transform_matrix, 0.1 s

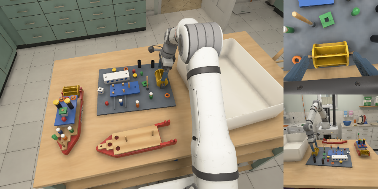R 716 -48 90, 2 19 -98, 100 -8 0, 94. Base. Camera 49 156 796, 60 -8 -79, -18 -98 -5
matrix: 0.075 0.997 0.017 0.716 0.978 -0.077 0.194 -0.048 0.195 0.002 -0.981 0.090; gripper: 0.094
base: 0.000 0.000 0.000

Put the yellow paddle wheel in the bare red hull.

matrix: 0.075 0.997 0.016 0.716 0.978 -0.077 0.194 -0.048 0.195 0.001 -0.981 0.076
